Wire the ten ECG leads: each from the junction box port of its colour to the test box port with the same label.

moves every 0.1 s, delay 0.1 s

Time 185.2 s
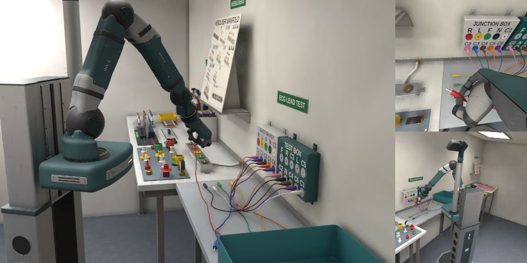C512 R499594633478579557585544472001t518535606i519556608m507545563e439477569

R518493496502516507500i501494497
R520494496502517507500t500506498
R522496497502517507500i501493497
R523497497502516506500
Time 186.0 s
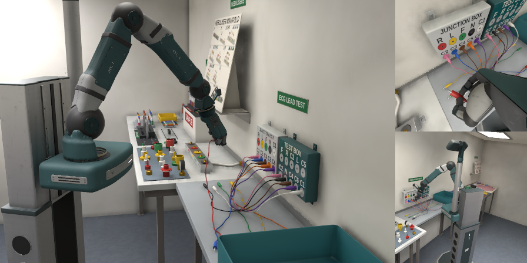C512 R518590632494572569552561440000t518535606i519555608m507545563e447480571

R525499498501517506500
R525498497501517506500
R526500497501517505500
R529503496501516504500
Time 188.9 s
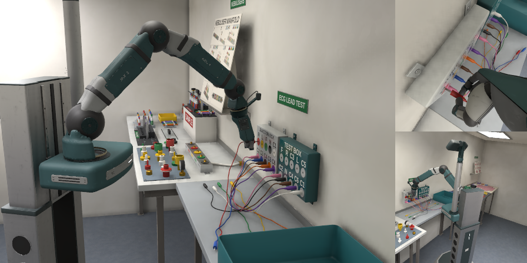C512 R547593630513571569517567428001t518535606i519555608m507545563e465493577

hold
R501499501
R501499501500500500500t502508497i501493496
Rt502508496i501492495
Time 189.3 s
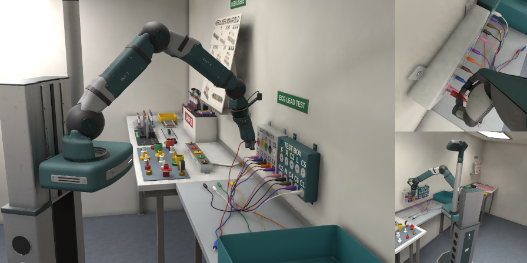C512 R548593631514571569516567428001t518535606i519555608m507545563e465493577

Rt502511495i502490494
R502500501500501500500t502515492i503486491
R503500501t503516491i504484490
R505500502500501500500t503518490i504483489
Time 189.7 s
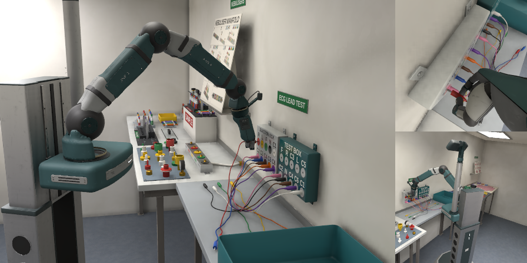C512 R548593631514571569516567428000t518535606i519555608m507545563e466494577

R507500502i504483488
R508500502
R508499502
R508499502
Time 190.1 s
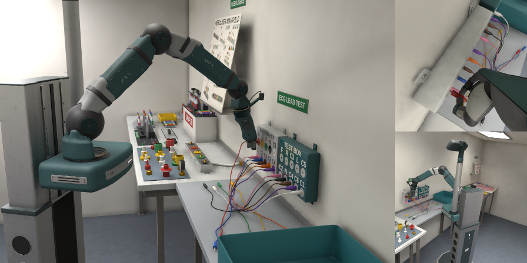C512 R550593631514571569515567428000t517536606i519556608m507545563e467495578

R508500503
R508500503
R506499502
R508499502
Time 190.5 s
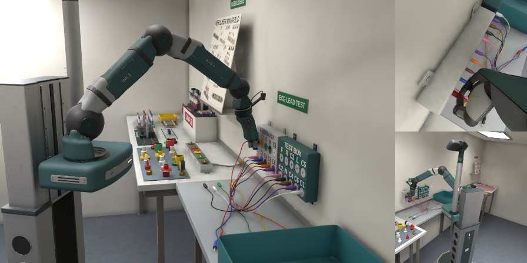C512 R551593632514571569515567428000t517536606i519556608m507545563e468496578

hold
R508500502
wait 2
R505500502t503513493i503486492
R501499501t501505498i501495498
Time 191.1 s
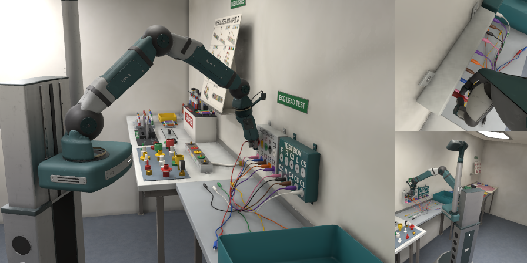C512 R551593632514571569515567428000t516536606i519556608m507545563e468496578

R497493496500499500500t500499500i500501500
R492487491500498499500t500496501i500503499
R484480489499493497500t500494501i500504499
R479477491499488496500t500493500i499509499m500499505
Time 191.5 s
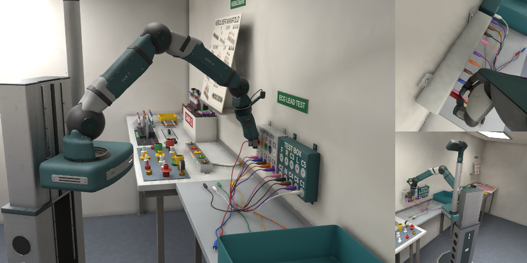C512 R549589629514571569517567428003t516534606i518558608m507545563e463491575

R480480496498485495500t501496500i499507500m500499506
R483484501498484494500m500500506
R485487504498483494500m500500506
R487489506498483494500m500499505
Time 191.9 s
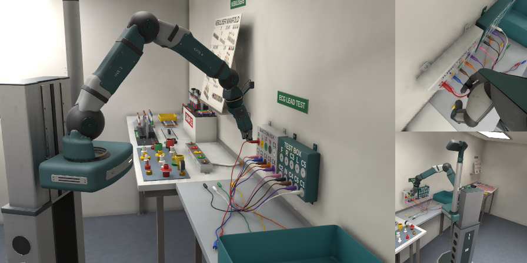C512 R541581628505571570539563433011t517529607i518565608m507544569e455484571

R488492507498483493500
R489493507498483493500
R490494507497484493500m500500501
R491495506497484493500
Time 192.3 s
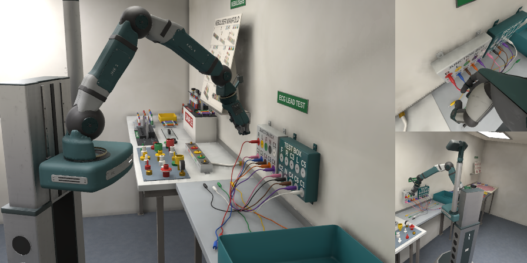C512 R535578631495574567560556443011t517529607i517566608m507543573e451482570

R492497507497484493500
R492499507497484492500
R492500507497484492500
R493501507497485492500
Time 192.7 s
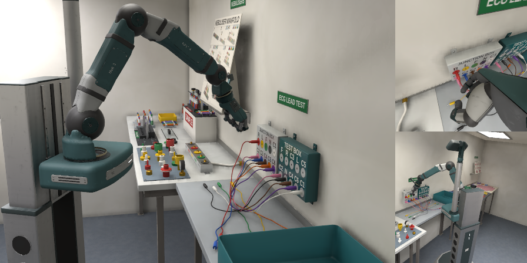C512 R532577633489577562576547456011t517528607i517566608m507543574e449481570

R494504507497485492500
R494506508497485491500
R494509508497485491500
R494511508496485491500
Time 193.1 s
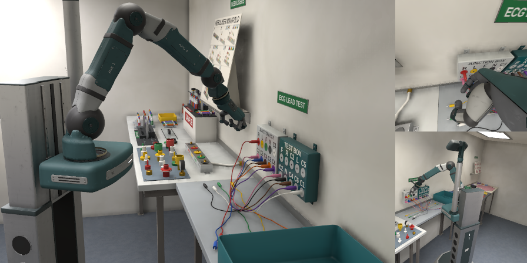C512 R529579636485582555591533475011t517528607i517566608m507543574e447480570

R494514508496485490500
R494516508497485490500
R494521509497486490500
R494525509497486490500
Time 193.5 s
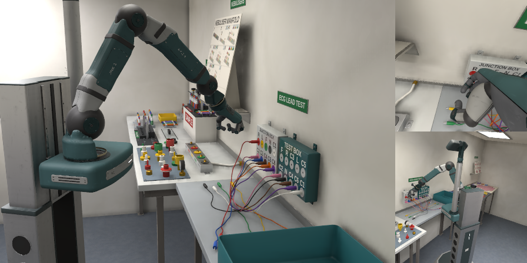C512 R527585638486587547598520493011t517528607i517566608m507543574e448481572

R495531509497486489500
R496536509497487489500
R497543509497488489500
R500547508496489490500
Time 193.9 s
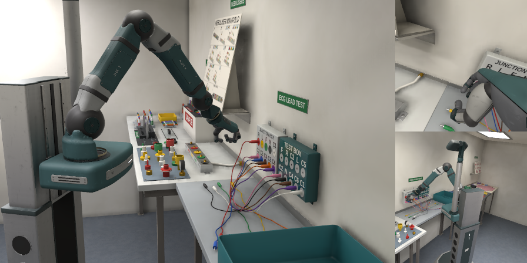C512 R525598642491591540599505512011t517528607i517566608m507543574e454486578

R504551504496491493500
R508551501496495495500
R512547496497498499500
R515542493497501502500
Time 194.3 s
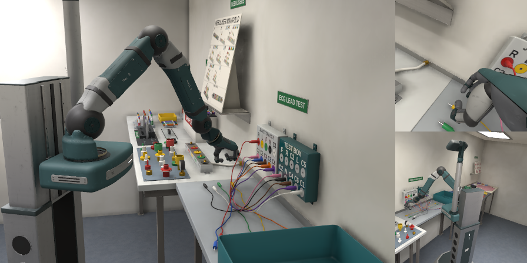C512 R527619644496594534597495525011t517528607i517566608m507543574e464498587

R514532492498503503500
R512522492498503503500
R507511494499502502500
hold
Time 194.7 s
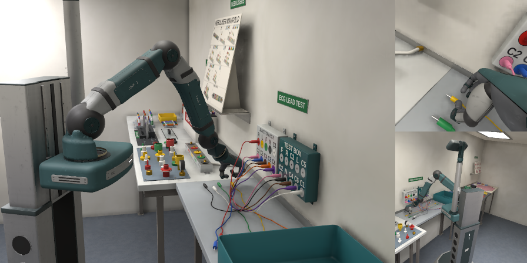C512 R533634641493595530597500523011t517528607i517566608m507543574e473509590

hold
hold
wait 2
R501506500
R501512500
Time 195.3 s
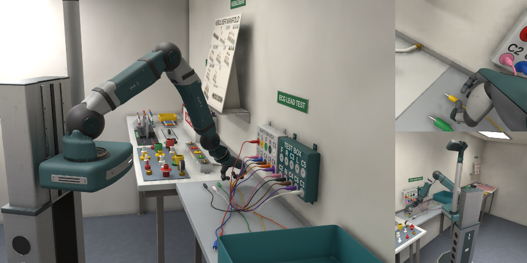C512 R533634641493595530598500522011t517528607i517566608m507543574e473509590

R501514500
R500512500
R500509499
R500507499
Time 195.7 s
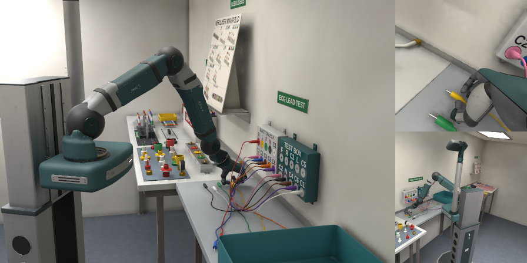C512 R533640641493595530598500522011t517528607i517566608m507543574e476514591

R500504500
hold
R500501500
hold
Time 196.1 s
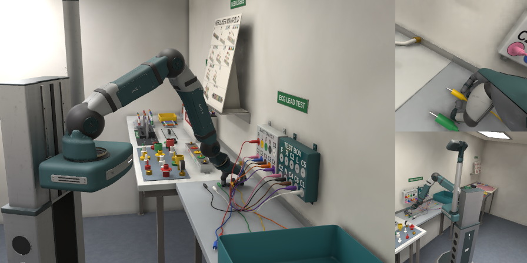C512 R533641641493595530598500522011t517529606i517566608m507543574e476514591

Rt501499500
Rt501505500i501495500
hold
Rt500504500i500495500
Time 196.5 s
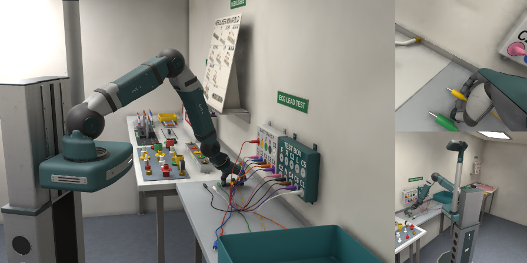C512 R533641641493595530598500522006t518532606i518562608m507543574e476514591

Ri500495500
Ri500495500
Rt500502500i501495500
Rt500499500i500499500
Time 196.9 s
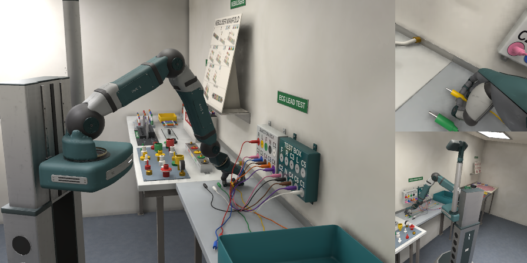C512 R533641641493595530598500522002t518533606i518557608m507543574e476514591

Rt500501499i500498499m500500499
Rt500504497i500496497m500500497
Rt501506497i501495497
R499495501m500500497
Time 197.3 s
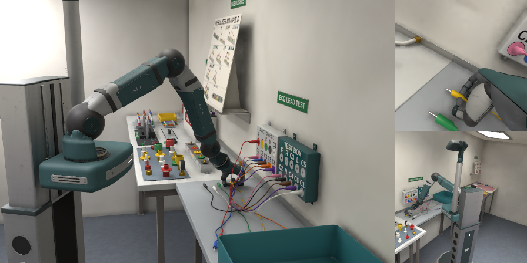C512 R533641641493595530598500522001t518534605i519557607m507543572e476514591

R497485502t500504499i501495498m500500497
R493473505502500500500t500502500i501497499m500500497
R486464507504501501500t500501500m500500497
R484457508505503503500i500497499m500500497
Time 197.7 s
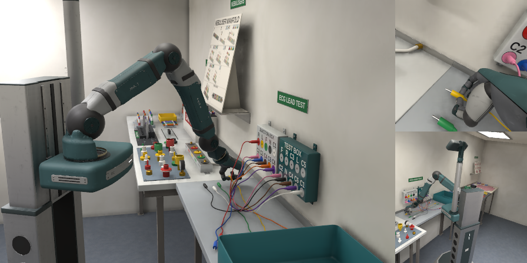C512 R530631643493594533598500521000t518535606i519557608m507543568e471506590

R484452507506506505500t500502499
R487451504506509508500i500496498m500501498
R492452499505511510500t500503499m500501498
R496455495504513511500t500504498i501495497m500501498
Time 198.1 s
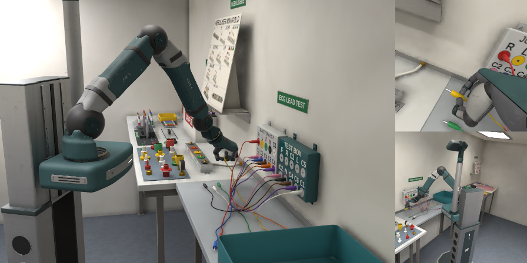C512 R525613644489591541599507512001t518535606i518557608m507544566e463495585

R499458493504514511500i501494497m500501498
R500462492504514511500t501505498
R501465491503514511500i501494497
R502469490502514511500
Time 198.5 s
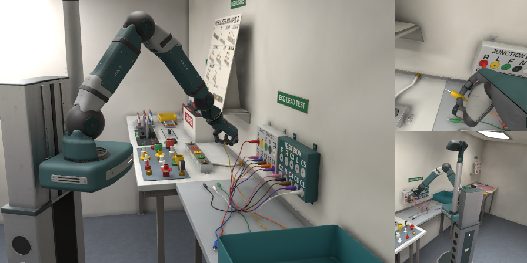C512 R524594641484585550596524490001t518535606i519556608m507545563e452484576

R502472488502515511500t500506498i501494497
R502475487502515510500t500505498m500500499
R502478488502515509500t501506498
R502482488502515509500t501505498
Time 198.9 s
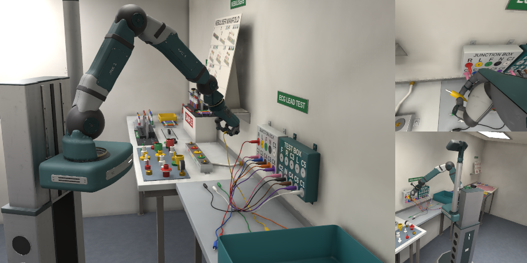C512 R525584637483581556589537473001t517535606i519556608m507545563e448481572

R501485487502516509500t501503499i501496498
R501488486502516509500t501502499i501497498m500500502
R501491487502516508500m500499502
R501495487502516507500m500499503
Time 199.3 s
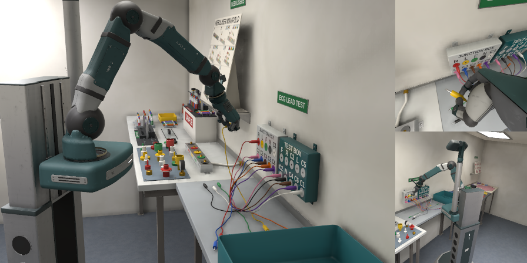C512 R526577632487577562574549455001t518534606i519556608m507545563e445479569

R502497487502516507500
R502498487502516507500
R504500488502516507500
R506502489502517507500
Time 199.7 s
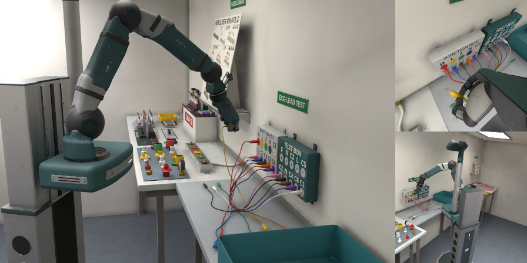C512 R527576626495574567553559439001t518534606i519556608m507544566e445478567

R508504489502517507500
R512508490501517506500
R516513491501517506500
R520520492501515505500t500503499i500496498
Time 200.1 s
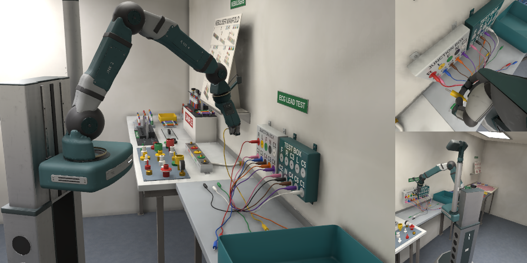C512 R532579622506572569530565430001t518534606i519556608m507544566e449480568

R523529493500512504500t500504499
R522531493500509502500i501495497m500500499
R517527495500505501500t500505498i501494497m500501498
R510517497500503500500t501506498
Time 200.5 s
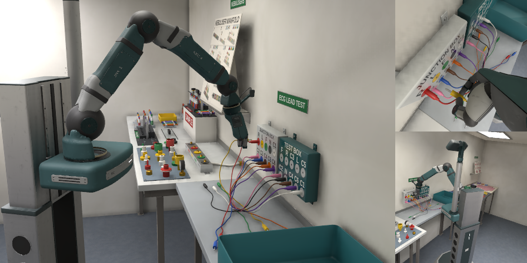C512 R541591620512572568518566427001t518535606i519556608m507544565e460487571

R504507498t501505498m500501498
Rt501503499i501496498
Ri501497498m500499501
Rt500502499
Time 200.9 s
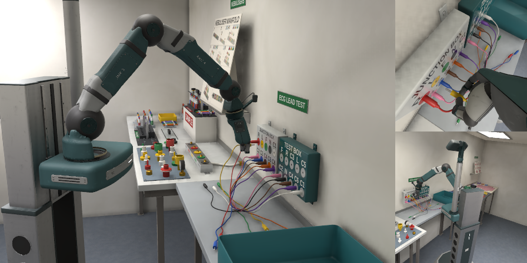C512 R542593620513572568517566427001t518535606i519556608m507545563e461488572

Rt500503499i500496498m500499502
Rt501506497i501494496
Ri501493496m500501499
Rt501507497
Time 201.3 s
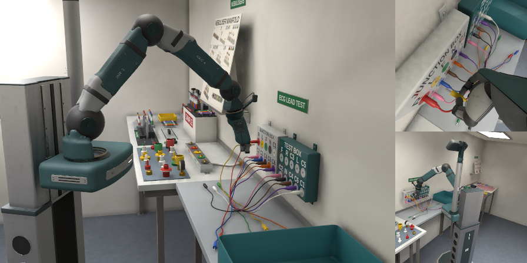C512 R542593620513572568517566427000t518535606i519556608m507544565e461488572

hold
Rm500500499
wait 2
R504499500
R509498500
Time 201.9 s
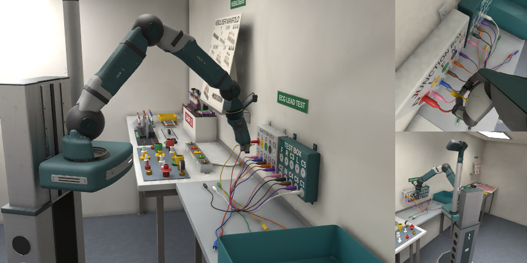C512 R543593620513572568517566427000t518535606i519556608m507545563e461488572

R511499501
R510500502
R509500502
R507500501
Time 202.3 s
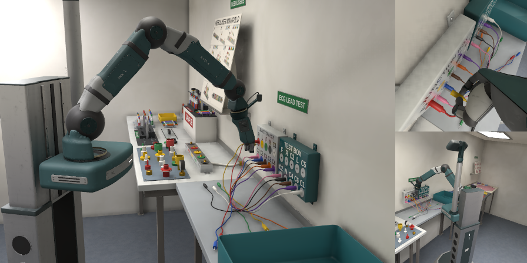C512 R547593620513572568517566427000t518535606i519556608m507545563e464490573

R506500501
R505500501
R505499501
R504499501500501500500
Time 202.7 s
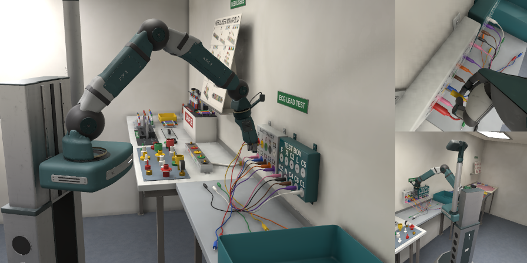C512 R549593621513572568517566427000t518535606i519556608m507545563e465492573

hold
hold
R501500500
hold
R501500500500501500500t501507497i502492496
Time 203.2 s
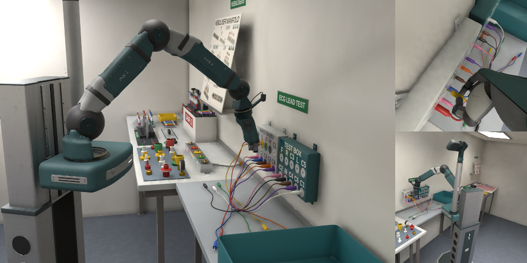C512 R550593621513572568516566427000t518535606i519556608m507545563e466492573

R502500501t501508497
R503500502500501500500t501510495i502490494
R505500502t501512494i501488493
R507499502t502513493i502486491
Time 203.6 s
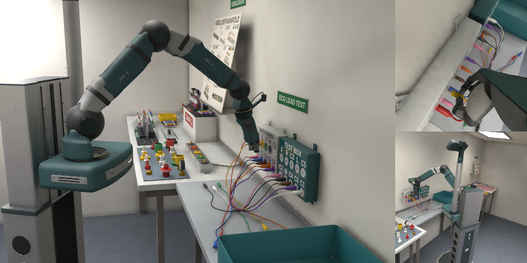C512 R551593621514572568515566426000t518536606i520556608m507545563e466493574

R508499503t502515492i502484490
R508498503t502516491i501483488
R508499502t503517490i503483488
R508500502i504483488
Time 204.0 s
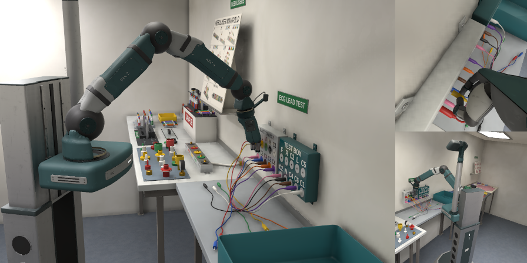C512 R552593622514572568515566426000t516536606i519556608m507545563e468494574

R508500503
R507500502
R507499502
hold
